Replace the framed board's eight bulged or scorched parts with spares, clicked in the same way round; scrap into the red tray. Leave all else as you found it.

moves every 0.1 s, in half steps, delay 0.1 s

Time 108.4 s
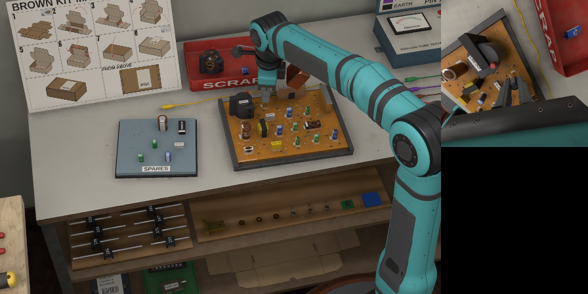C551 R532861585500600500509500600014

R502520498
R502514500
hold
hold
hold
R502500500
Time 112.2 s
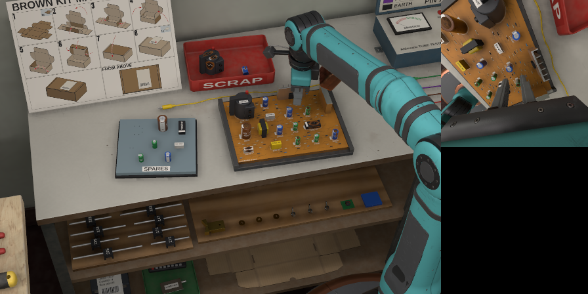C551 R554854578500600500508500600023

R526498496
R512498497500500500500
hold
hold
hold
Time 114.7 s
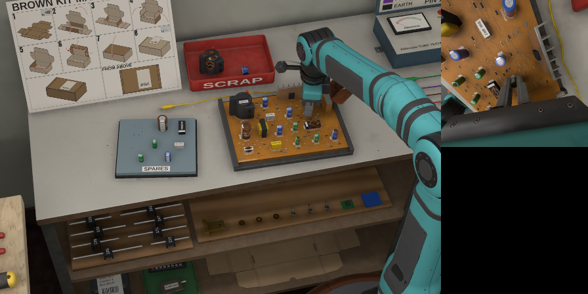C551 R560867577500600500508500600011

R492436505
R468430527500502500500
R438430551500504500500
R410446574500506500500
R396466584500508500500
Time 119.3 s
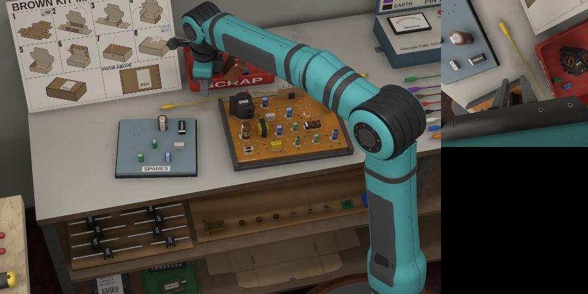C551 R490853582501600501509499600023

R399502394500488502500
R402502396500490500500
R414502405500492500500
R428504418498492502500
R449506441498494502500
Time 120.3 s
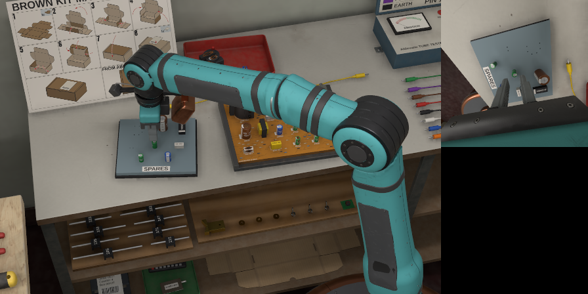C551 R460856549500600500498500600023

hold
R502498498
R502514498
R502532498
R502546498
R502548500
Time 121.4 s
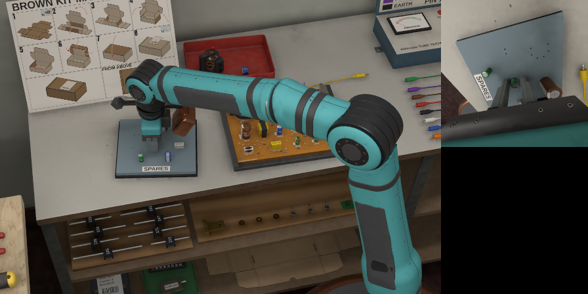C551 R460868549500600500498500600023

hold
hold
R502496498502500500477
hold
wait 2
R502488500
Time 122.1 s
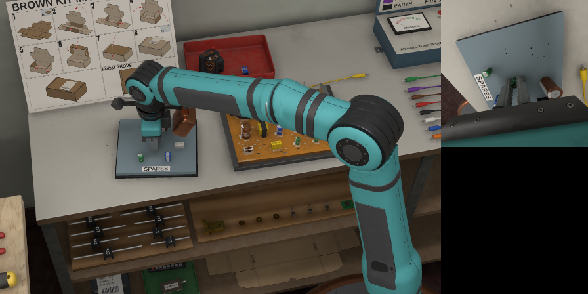C551 R460868549500600500498500600011

R504470500500498500500
R526454506500488500500
R562448515500470500500
R599454526500452500500
R623462532500442500500
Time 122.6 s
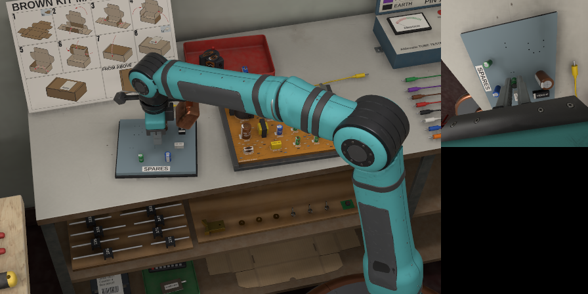C551 R464862551500600500490500600011

R632470535500438500500
R634474535500436500500
R635474535500434500500
R635472535501434498500
R635472536501434498500
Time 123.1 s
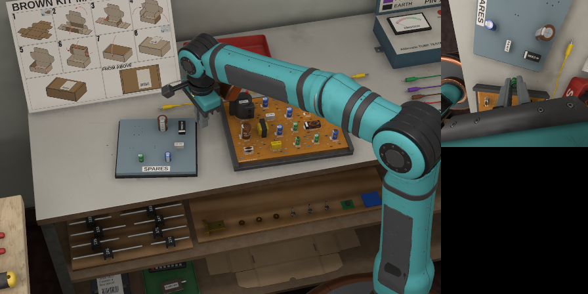C551 R493855559499600499444500583011

R634474537501434498500
R635474537501436499500
R637474536502436499500
R635476536502436499500
R636480536502434499500
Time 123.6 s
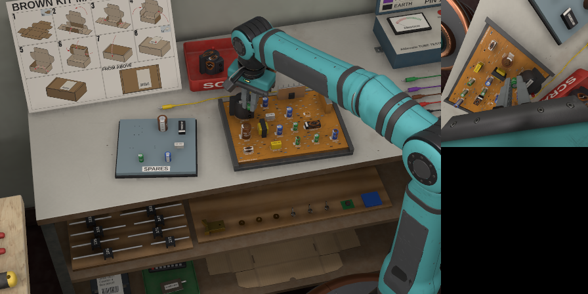C551 R524849567499600500410500544011

R634494536502434499500
R632510535502436500500
R613532531500446498500
R587552523500458498500
R553558515500474498500
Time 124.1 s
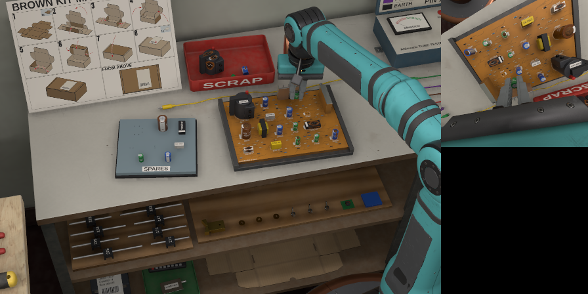C551 R553849575499600500400499495011

R527552507
R510532502502496500500
R502516498
hold
hold
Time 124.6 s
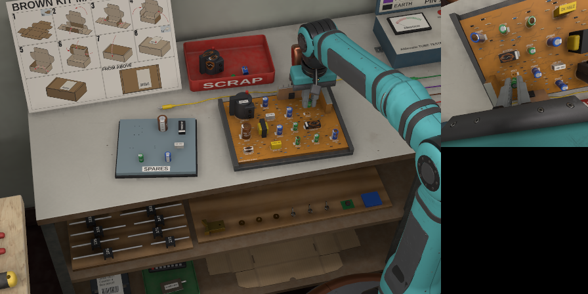C551 R560860578499600500401499483011

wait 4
R500498500
hold
hold
hold
R500508498
R500520498
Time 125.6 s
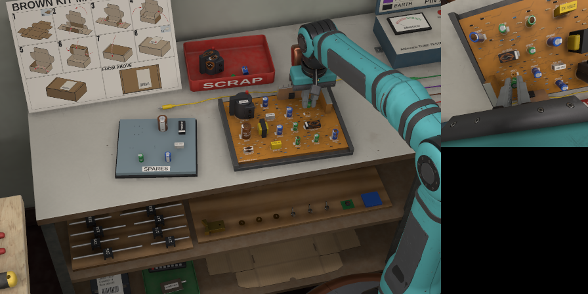C551 R560860578499600500401499483011

R500528498
R500528498
R500520498
R500514498
hold
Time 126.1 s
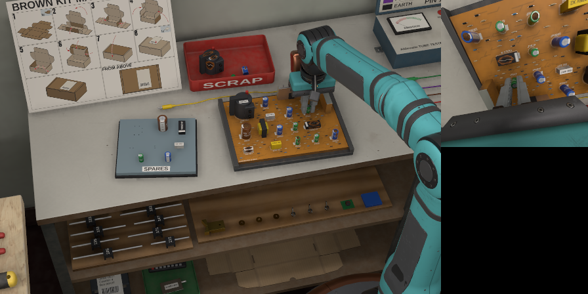C551 R560865578499600500401499483011

hold
hold
R500506498
R500514498
R500516498
R500520498
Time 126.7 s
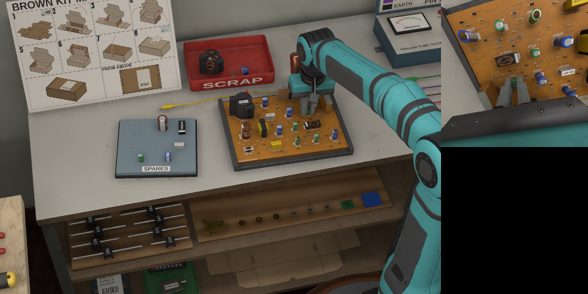C551 R560867578499600500401499483011

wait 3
R500506498
R500498498
R500494498
hold
hold
R500494498500500500512
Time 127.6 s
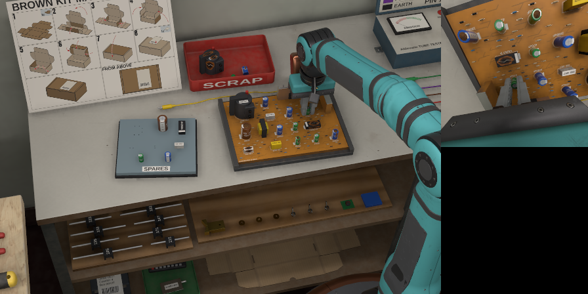C551 R560867578500600500401500483011

hold
hold
hold
R500496498
R500484498
R501466496
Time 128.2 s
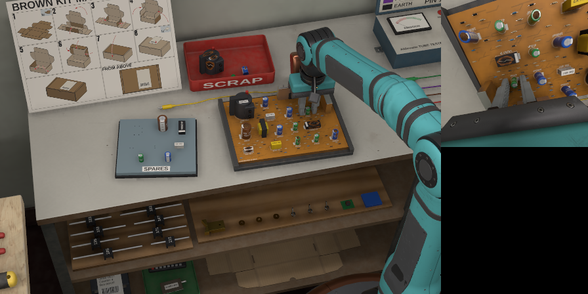C551 R560866578500600500401500483023

R504438489
R506422477
R509434457500498500500
R512462443500498500527
R511490447
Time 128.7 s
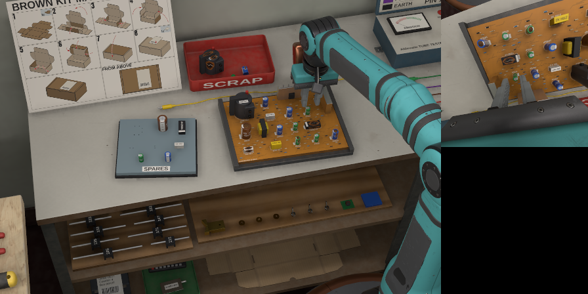C551 R561854574500600500402500483023

R509504463
R505508483
R503504492
hold
hold
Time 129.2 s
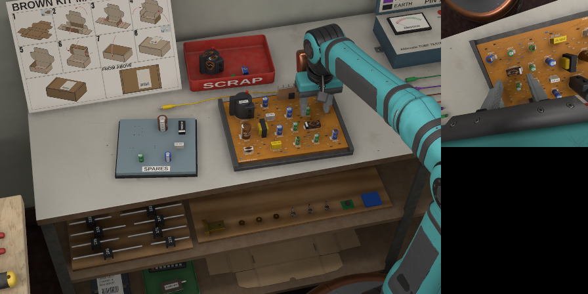C551 R563854566500600500402500482050

hold
R500518498
R500538498
R500554498
R500554498
R500544498
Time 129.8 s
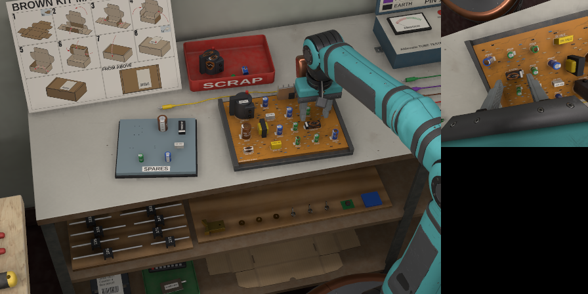C551 R563860566500600500402500482050

R500530498
R502514498
hold
hold
hold
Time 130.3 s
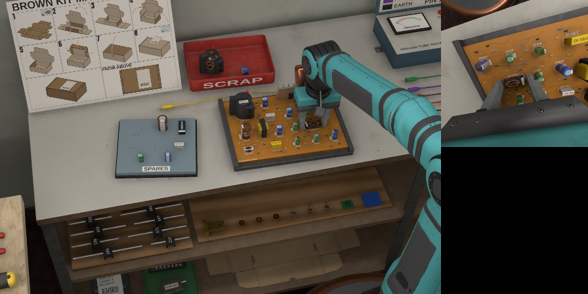C551 R563867566500600500402500482050

R500498498500500500460
R500498498500500500460
R500498498500500500460
R500498498500500500490
R500498498500500500490
R500490500500500500490
R500480500
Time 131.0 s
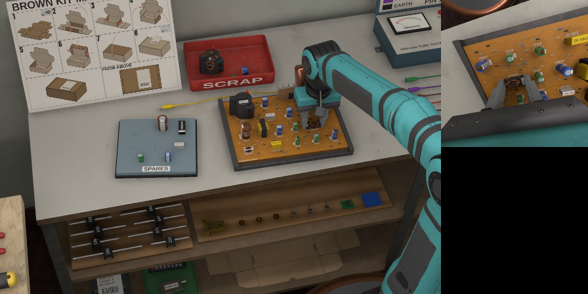C551 R563867566500600500402500482039

R500460500
R497440506500502500500
R481426529500510500500
R463420560500520500500
R443440592500530500500
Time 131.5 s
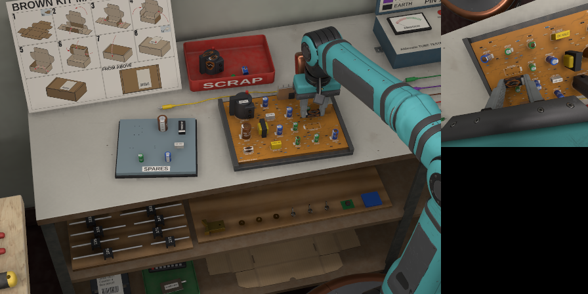C551 R561855569500600500401500486039

R432468611500536500500
R425494621500540500500
R423508623500540500500
R425514622502540500500
R424516622502540500500
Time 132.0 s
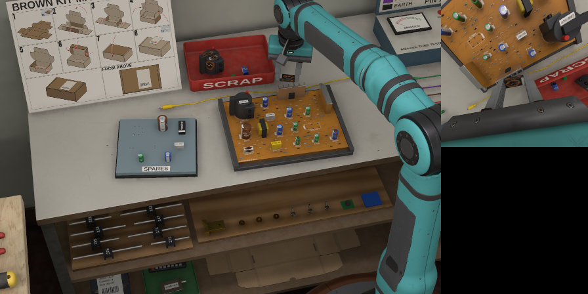C551 R545851596500600499401500515039

R425516622502540500500
R427518618500540502500
R436518605501536502500
R447516588501530502500
R462514564502520499500
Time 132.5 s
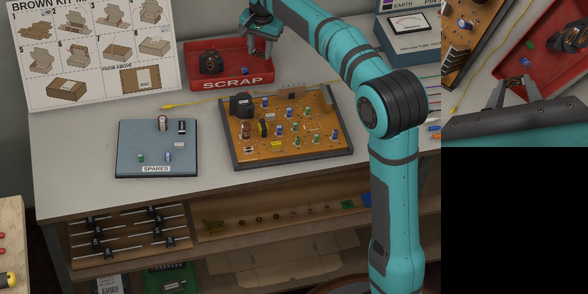C551 R528855623500600499411500545039

R476514540502512499500
R490510519
R499502505501502502500
hold
hold
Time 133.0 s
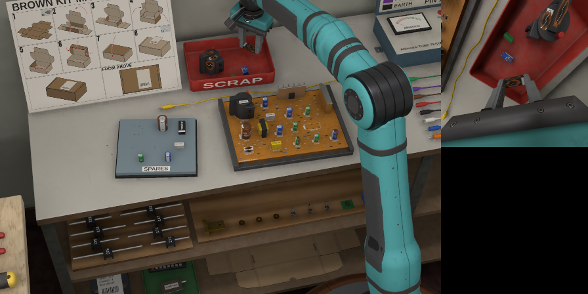C551 R523858630500600500414500551039

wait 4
R503496498
hold
hold
R501514502
R499532503
R499548503
R499550503
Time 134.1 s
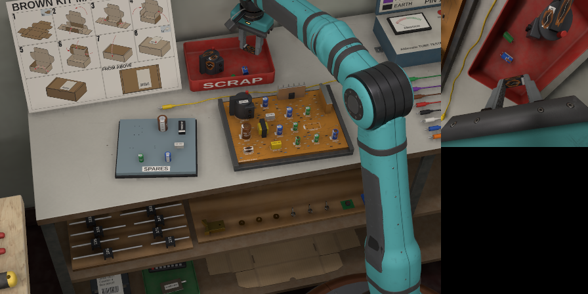C551 R523861630500600500414500551039

R500542500
R502528499
hold
R503502498
hold
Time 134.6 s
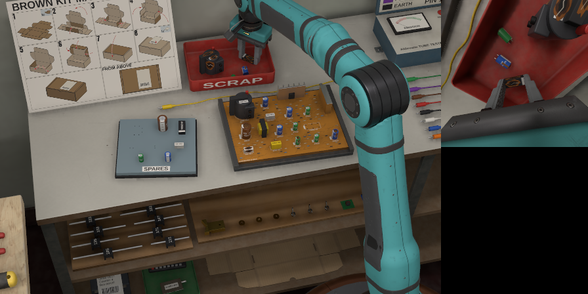C551 R523870631500600500414500551039

hold
R502496499500500500511
hold
hold
hold
R501488497
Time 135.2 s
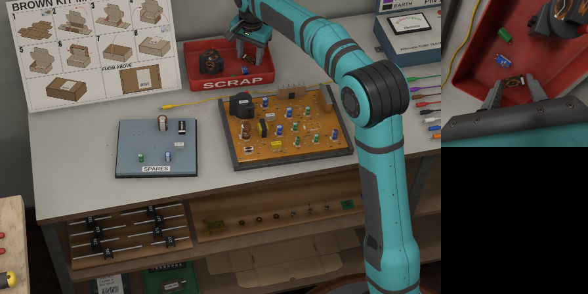C551 R523870631500600500414500551050

R501472497
R497450483500498500500
R490434457500492500500
R475436424500486500500
R461454396500478500500
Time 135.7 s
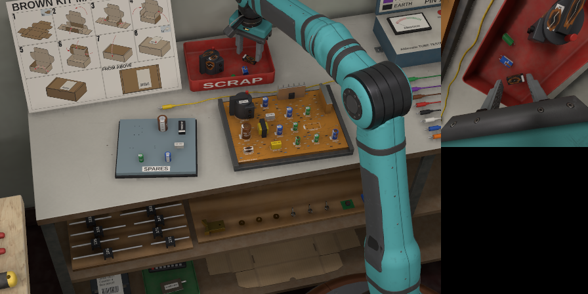C551 R522863628500600500413500550050

R445476382500474500500
R434488381500472500500
R426492386501472502478
R419492390499472503500
R413492394498472501500
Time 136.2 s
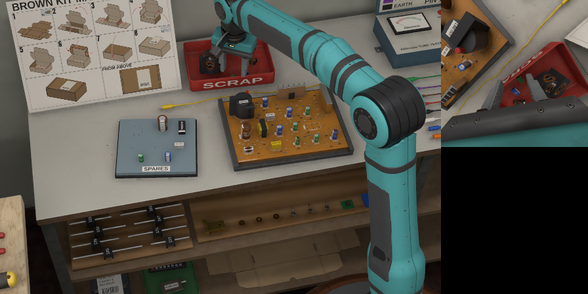C551 R509856603501600501405500532039

R410492397498474501500
R410492398500474500500
R413492397500474502500
R420492403498474502500
R430494415498478502500
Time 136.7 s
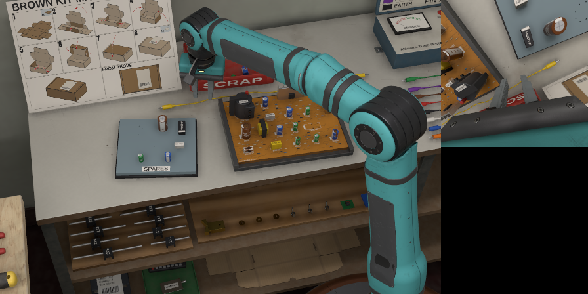C551 R489855579501600501401500511028

R448498435498484500500
R467506455500488500500
R484508474
R494504488
hold
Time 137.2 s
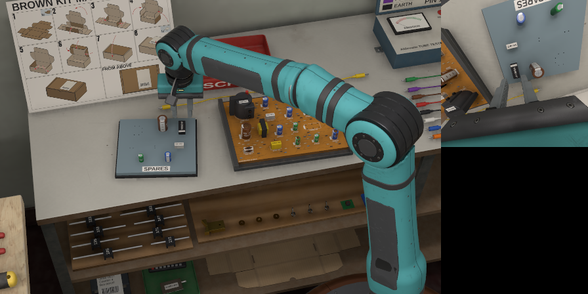C551 R477856565501600501400501498028

hold
hold
R502514498
R502532498
R502548498
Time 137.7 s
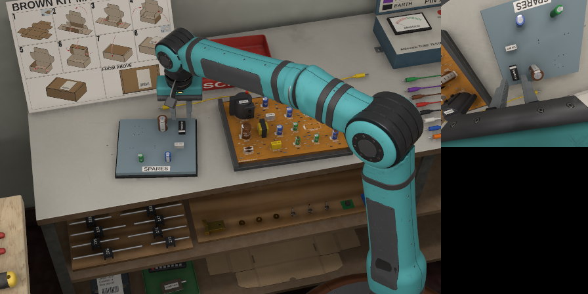C551 R477858565500600500400500498028

R502550500
R502540500
R502528498
R502512498
hold
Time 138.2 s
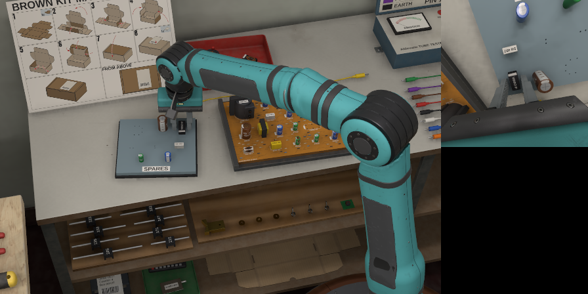C551 R477868565500600500400500498028

hold
hold
R502496498500500500472
hold
hold
hold
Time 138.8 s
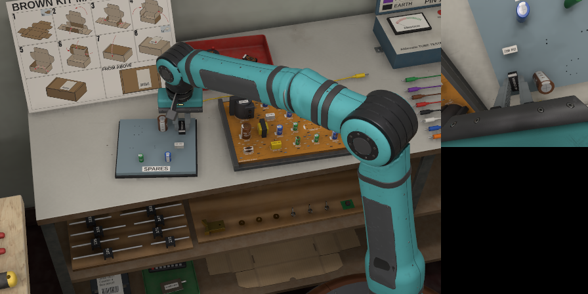C551 R477868565500600500400500498017

R502486498
R502466498
R520442494500508502500
R552420489500524502500
R592422485500542500500
R621440482500556500500
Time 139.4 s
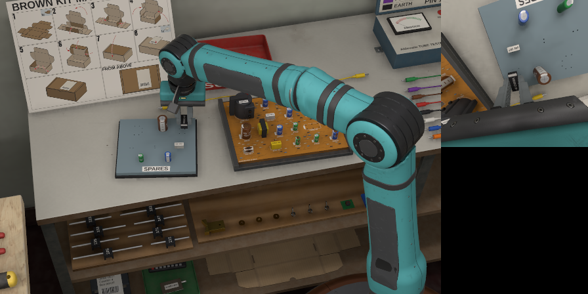C551 R480860564500600500400500503017

R639468483500564500500
R648486484500568498500
R652494489499570498500
R651496496499572498500
R653496503499572498500
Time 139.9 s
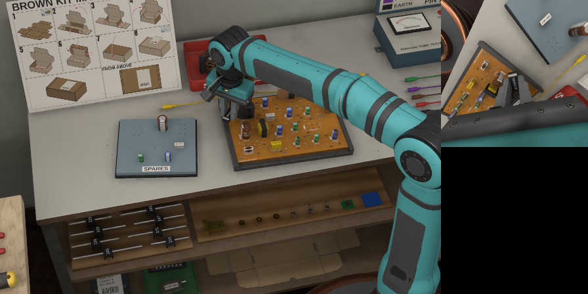C551 R511852561499600500414499551017

R652496508500570497500
R653500514500570497500
R651502518501570498500
R637512521501564498500
R617526521501554498500
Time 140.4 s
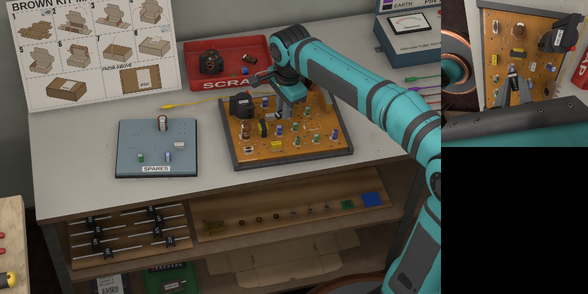C551 R545852563499600500455500589017

R584538517499538497500
R549542512501524498500
R521532505
R508516501
R502504498
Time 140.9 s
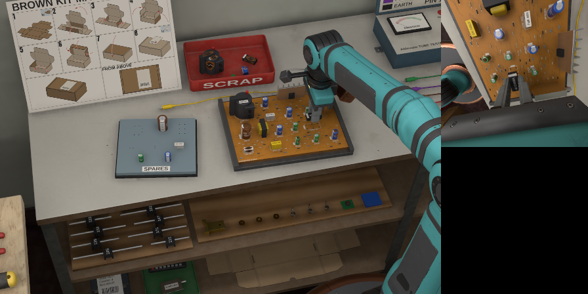C551 R563859566499600500483500598017

hold
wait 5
R498498500
hold
hold
hold
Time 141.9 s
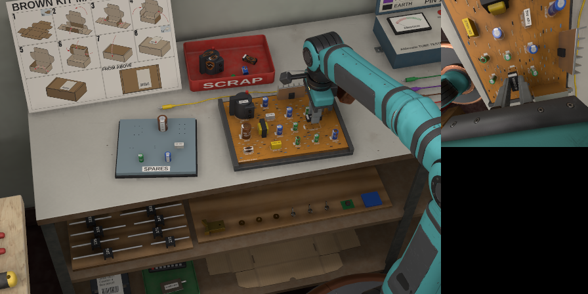C551 R563860566500600500483500598017

R503510496
R503522496
R502528498
R500526500
R500520498
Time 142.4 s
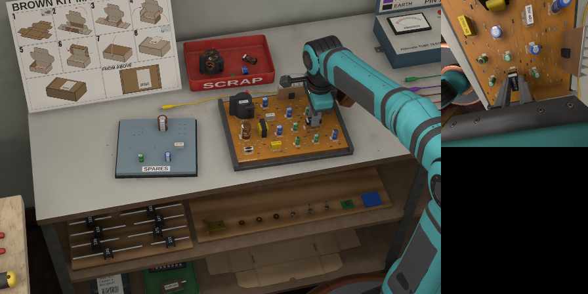C551 R563863566500600500483500598017

R500514498
R500506498
hold
hold
R500510498
R500520498
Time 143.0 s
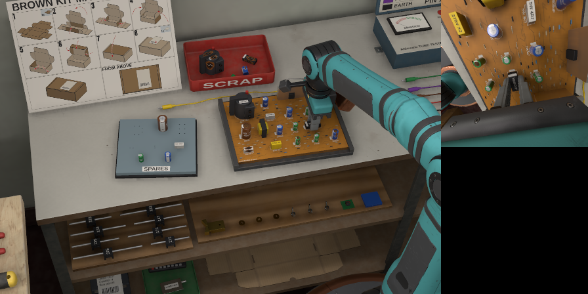C551 R563867566500600500483500598017

R500524498
R500526498
R500526498
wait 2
R500512498
R500498498
R500496498
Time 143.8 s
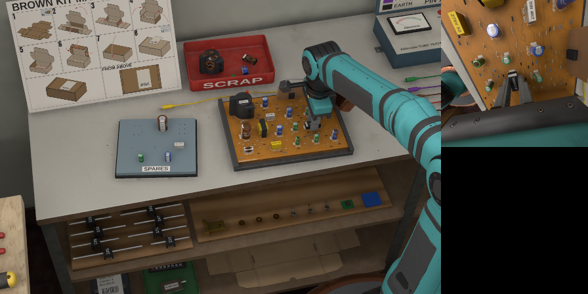C551 R563867566500600500483500598017

R500496498500500500500
hold
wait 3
R500494498500500500511
hold
hold
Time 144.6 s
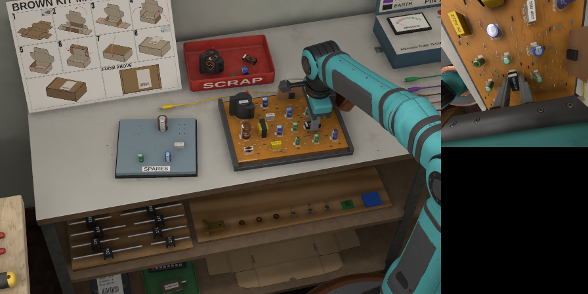C551 R563867566500600500483500598028

hold
R502490498
R502476498
R514460490
R533448473
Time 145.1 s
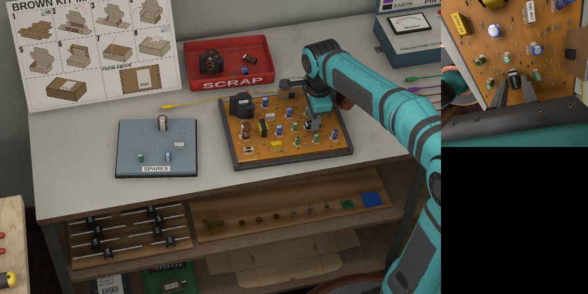C551 R563865566500600500483500598028

R552452458
R561466454
R554488461
R540500470
R524506482
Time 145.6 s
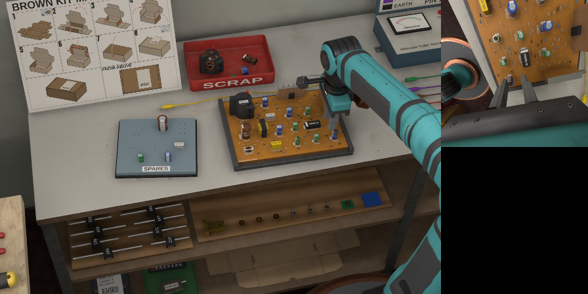C551 R573857559500600500482500598028

hold
hold
R500498498
hold
hold
R500512498
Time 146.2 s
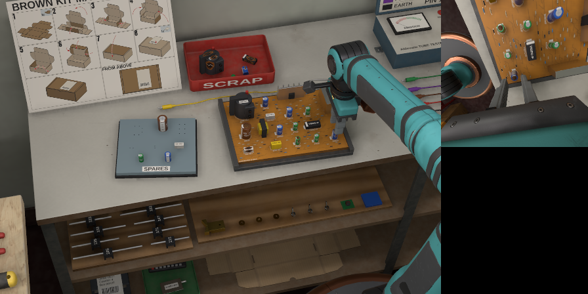C551 R576858556500600500483500598028

R500524498
R500536498
R500536500
R500530498
R500520498
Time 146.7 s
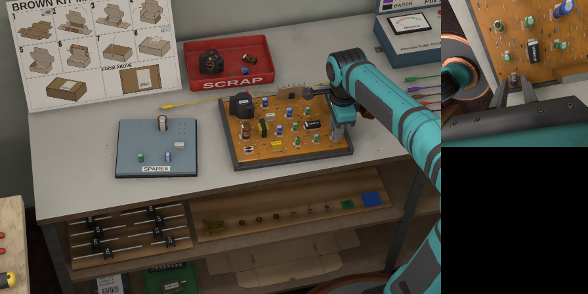C551 R576864556500600500483500598028

R500510498
hold
hold
hold
R500498498500500500472
hold
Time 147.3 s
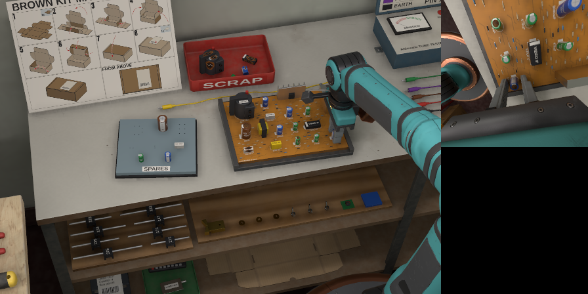C551 R576867556500600500483500598028

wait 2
R500496498
R500490498
R500480498
R500458502
R492436509
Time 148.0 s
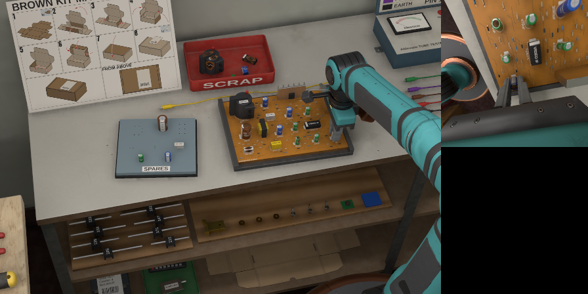C551 R576865556500600500483500598014

R467432537
R438438566
R413456592
R402476604
R398488608
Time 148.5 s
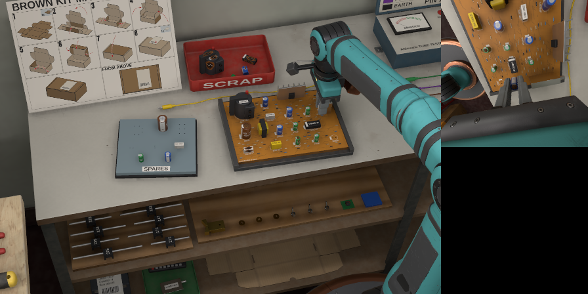C551 R564852569501600500482500598014

R398490608502502502500
R398492608
R398492608
R398492609
R398492609
